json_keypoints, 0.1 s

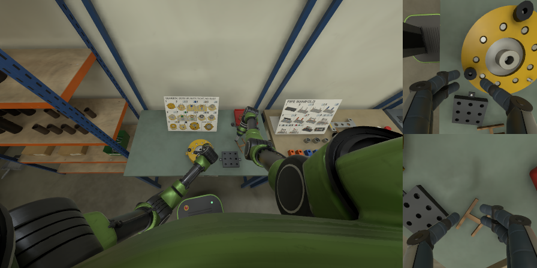R 528 -379 919, 1 1 -100, 74 -67 1, 34, tips 0 -26 145, 12 25 146, -12 25 147. L 409 -109 939, 0 0 -100, 99 -13 0, 34, tips 0 26 145, 12 -25 147, -12 -25 146. Base. Head -11 60. Camera 100 -15 1827, 49 -9 -87, -19 -98 0
{"right": {"points": [526.4, -379.5, 1039.3, 507.7, -360.6, 919.2, 548.0, -397.1, 919.5], "thumb": [0.0, -26.2, 145.1], "index": [11.5, 25.2, 146.3], "middle": [-11.5, 25.3, 146.6]}, "left": {"points": [408.4, -109.7, 1059.0, 435.2, -112.8, 939.0, 381.8, -105.6, 939.0], "thumb": [0.0, 26.0, 145.1], "index": [11.5, -25.1, 146.9], "middle": [-11.5, -24.8, 146.3]}, "base": [0.0, 0.0, 0.000], "head": [-0.186, 1.050]}

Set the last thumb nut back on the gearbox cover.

{"right": {"points": [523.9, -407.6, 1040.0, 497.4, -401.4, 920.1, 550.2, -413.2, 920.0], "thumb": [0.0, -25.8, 144.6], "index": [11.5, 25.3, 146.3], "middle": [-11.5, 25.0, 146.7]}, "left": {"points": [408.6, -109.8, 1059.0, 435.5, -113.0, 939.0, 381.9, -105.8, 939.0], "thumb": [0.0, 26.2, 145.2], "index": [11.5, -25.2, 146.8], "middle": [-11.5, -25.0, 146.3]}, "base": [0.0, 0.1, 0.000]}
